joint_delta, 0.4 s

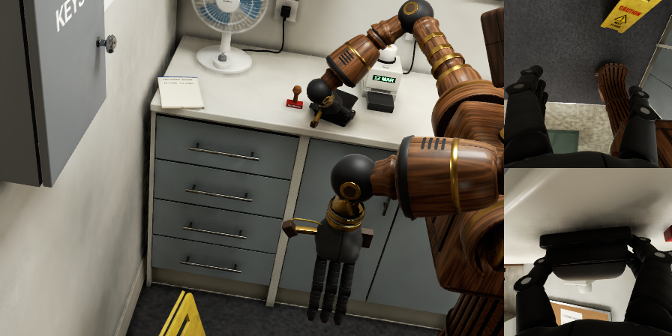R joints -41 121 108 74 -85 64, 368 -643 932, -33 -70 -63, 90 -43 1, 98, tips 0 -60 146, 23 61 147, 0 56 147, -23 98 134. L joints -3 147 114 -36 67 -76, 435 371 1164, 0 0 -100, 0 -100 0, 126, tips 0 76 145, 23 -74 147, 0 -74 147, -23 -74 147. Torso joints 696. Camera 584 1136 1949, 1 -81 -59, -99 -10 12

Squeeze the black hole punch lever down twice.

R586452578438418464484t500537499i500467500m500467498r500492506 L519435525481504615476t500485501i500518500m500518500r500518500
